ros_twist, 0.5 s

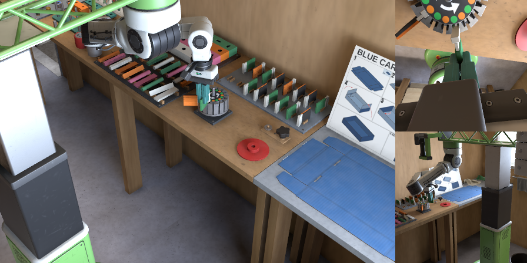R 566 53 116, -3 -8 -100, 35 -94 6, 7. Base. Camera -415 -911 1161, 53 54 -65, 70 -71 -1

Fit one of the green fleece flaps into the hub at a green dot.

twist: {linear: {x: 0.005, y: 0.012, z: -0.012}, angular: {x: 0.00, y: 0.00, z: 0.00}}
gripper: {position: 0.000}
cmd_vel: {linear: {x: 0.000, y: 0.000}, angular: {z: 0.000}}
